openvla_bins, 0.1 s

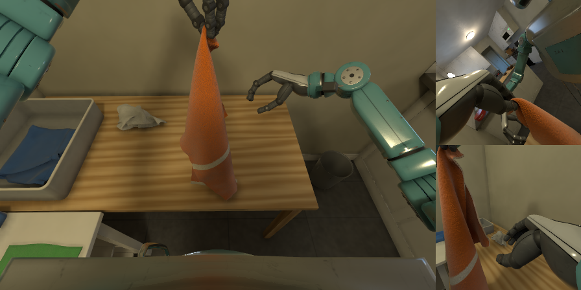R 109 -119 539, -71 58 40, -50 -81 29, 33, tips 15 23 124, 21 71 126, 4 71 126. L -16 -202 331, 30 68 67, -82 -18 54, 0, tips 16 -38 126, 21 -52 126, 5 -50 127. Base. Head 0 54. Camera 759, 0 -58 -81

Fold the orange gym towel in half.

122 127 129 119 128 134 89 128 128 128 128 128 128 128 128 128 128 128 128 128 128 128 0 128 128 128 128 128 128 128 128 128 128 128 128 128 128
